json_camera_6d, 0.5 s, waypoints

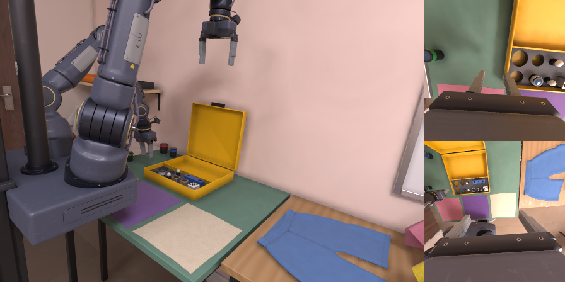R 14 -269 836, -8 96 27, 79 22 -56, 110. L -314 62 1205, 1 93 38, 80 22 -56, 44. Base. Camera 502, 8 -96 -27
{"right": {"position": [0.014, -0.269, 0.836], "rotation": [0.602, -0.167, 0.781, 0.794, 0.224, -0.565], "gripper": 0.110}, "left": {"position": [-0.314, 0.062, 1.205], "rotation": [0.606, -0.305, 0.734, 0.795, 0.223, -0.564], "gripper": 0.044}, "base": [0.000, 0.000, 0.000]}

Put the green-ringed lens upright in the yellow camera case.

{"right": {"position": [0.014, -0.270, 0.837], "rotation": [0.602, -0.166, 0.781, 0.794, 0.224, -0.565], "gripper": 0.110}, "left": {"position": [-0.433, 0.033, 1.325], "rotation": [0.603, -0.181, 0.777, 0.794, 0.225, -0.564], "gripper": 0.044}, "base": [0.000, 0.000, 0.000]}
